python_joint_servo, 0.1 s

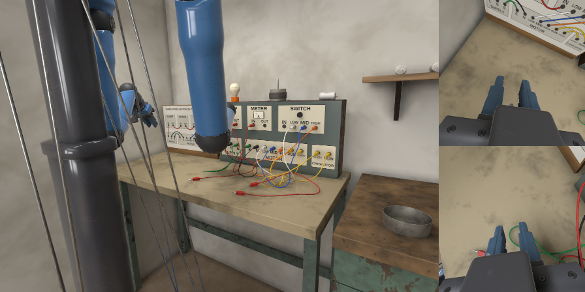R joints -28 8 97 30 -79 -49, 469 110 125, 13 62 -78, 98 -21 0, 24. L joints 40 -11 136 15 -85 -18, 414 418 232, 64 20 -74, 30 -95 0, 27. Torso joints 742. Base. Camera -366 -592 373, 78 59 -22, 59 -80 -5
right.servo_j([-0.481, 0.146, 1.686, 0.520, -1.383, -0.858])
right.gripper.move(0.024)
left.servo_j([0.690, -0.193, 2.382, 0.258, -1.488, -0.316])
left.gripper.move(0.027)
torso.move(0.742)
base.move(0.000, 0.000, 0.000)

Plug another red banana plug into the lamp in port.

right.servo_j([-0.450, 0.176, 1.632, 0.603, -1.503, -1.083])
